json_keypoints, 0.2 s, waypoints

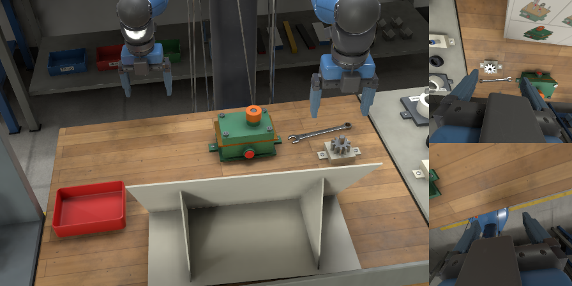R 399 -235 101, 0 0 -100, 0 -100 0, 94. L 608 196 192, 0 0 -100, 0 -100 0, 94. Base. Camera 1361 -45 839, -72 -2 -70, 1 100 -4
{"right": {"points": [399.3, -235.6, 220.6, 399.1, -178.3, 100.7, 399.1, -292.3, 100.4]}, "left": {"points": [608.3, 195.4, 311.9, 608.1, 138.8, 191.7, 608.2, 252.8, 192.1]}, "base": [0.0, 0.0, 0.000]}

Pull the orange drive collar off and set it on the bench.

{"right": {"points": [398.0, -232.9, 221.4, 398.0, -175.9, 101.4, 398.0, -289.9, 101.4]}, "left": {"points": [607.1, 198.3, 311.8, 607.2, 141.3, 191.8, 607.2, 255.3, 191.8]}, "base": [8.3, -14.6, 0.011]}
